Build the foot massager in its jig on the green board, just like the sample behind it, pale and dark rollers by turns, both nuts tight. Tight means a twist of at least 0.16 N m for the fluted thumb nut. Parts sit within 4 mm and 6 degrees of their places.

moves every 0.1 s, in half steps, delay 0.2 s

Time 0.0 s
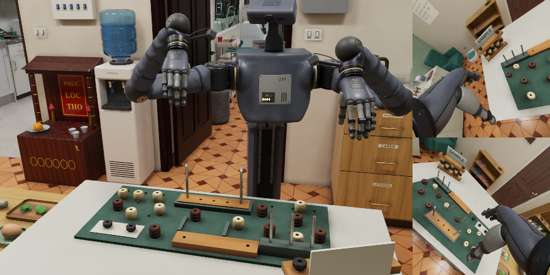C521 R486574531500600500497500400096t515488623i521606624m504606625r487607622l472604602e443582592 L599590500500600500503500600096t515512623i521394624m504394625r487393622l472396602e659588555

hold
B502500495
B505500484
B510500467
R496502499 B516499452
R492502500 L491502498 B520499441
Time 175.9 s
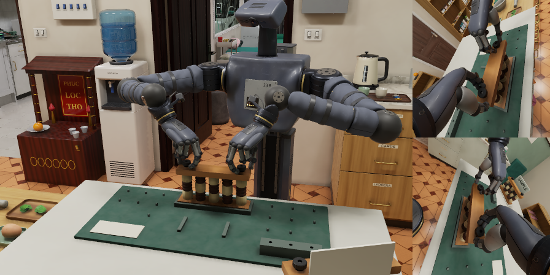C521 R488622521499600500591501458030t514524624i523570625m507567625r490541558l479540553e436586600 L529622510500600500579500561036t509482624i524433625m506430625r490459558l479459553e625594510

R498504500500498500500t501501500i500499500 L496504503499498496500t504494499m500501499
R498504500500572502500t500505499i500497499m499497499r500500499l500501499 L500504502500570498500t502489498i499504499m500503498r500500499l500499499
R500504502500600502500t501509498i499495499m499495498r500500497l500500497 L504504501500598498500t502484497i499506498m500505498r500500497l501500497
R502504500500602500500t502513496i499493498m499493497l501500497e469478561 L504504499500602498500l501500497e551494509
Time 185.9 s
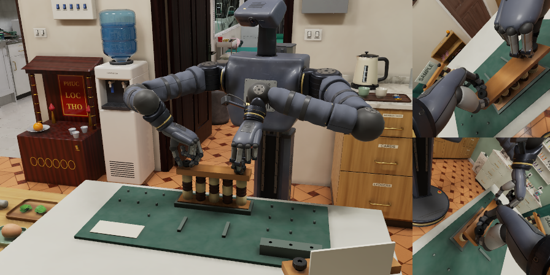C521 R487622521500600500600500502017t512531623i523564624m506562623r490541560l479540555e442588590 L527622511500600500545500589020t517472625i524438625m507436626r490460566l479461560e615591508

Rl500501498 Lt501477492i498508496m499510495r500500497l500500497
Lt502466486i497514494m499516493
R502504502500504500500 L504504499500502500500r500500497
R500504502500538502500r500501499l500501499 L502504498500536500500i498515495m500516493r500500497l501500498
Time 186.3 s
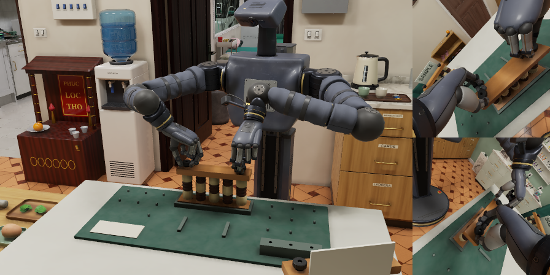C521 R487622521500600500600500502017t513531623i524563625m506562624r490541557l478541552e442588590 L527622511500600500545500589017t517470624i523439625m506437625r491460564l479461557e615591508

R500504502500580502500e459494563 L504504497500578498500l501499498
R500504502500600502500 L504504499500600498500r500500497l501499498
R500504500498602500500t512529488r500501499 L502504502500602500500t496469487i498516494r500500497l500500498e559500511
R500502498498580498500 L500504502500580502500t491470487i497518493m499512494l500500498
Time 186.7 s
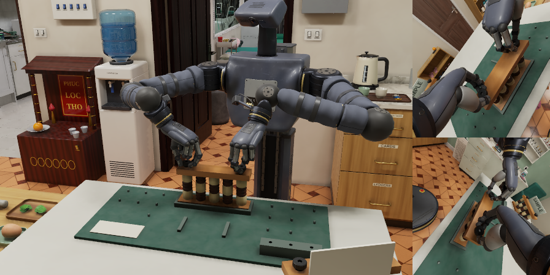C521 R487622521500600501590501457014t506532622i525561624m506562624r490542556l478542551e436587600 L528622510500600499580500560014t525468624i523438625m506440624r491460561l479460555e625592509

R500502498498540498500t519528489m499487494 L500504502502540502500t487472488r499499498l500500498
Lt484474488l500499498
Rt521529488 Lt483474488i498518493r499499498
L501504504500504498500t482474488r500499499l500499499
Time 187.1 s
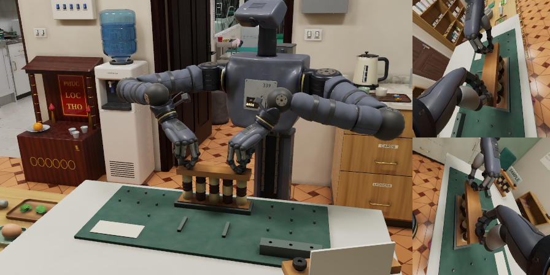C521 R487623521501600500570499429014t504532622i525560624m506562624r490543556l478542551e433586606 L528622510499600500596501529010t529465623i522438625m504443624r490460558l479460552e630592510

Rt523529488i496489496 Lt481474487r500499499l500499499
Lt479474487r500498499
R500502498500482502500t512516496i498494498m499493497 L501504504502482498500t489486496i500510497m501505498r500499500e494510499
R500502498500444502500t498501500i500499500m500499500 L500504502502444498500t501500500i500500501m500501500r500501500l500501500
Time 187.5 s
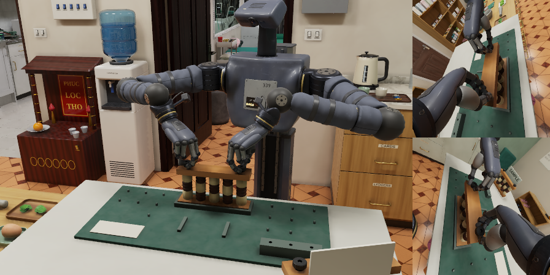C521 R487622521501600500570499429015t506532622i525561624m506562624r490543556l478542551e433586606 L528622510499600499596501529010t529465623i522438625m504442624r490458556l478458551e630592510

R500504498500416502500t497499499i500501500m500501500 L500504502502414498500t501501500i500498500m500499500
R500504498500400500500t498498499i500502500m501503500 L500506502502400498500t502501499i499497500m500498499
R500504500500406500500t499497499i500503500m501504500e542500431 L500506500500406498500t501503500i499496500m500498499e423494490
R500502500500444500500t502494500i500506500m500506500r500499502l500499501 L502504500500444498500t497508500i499492500m500494499r500501502l501500501
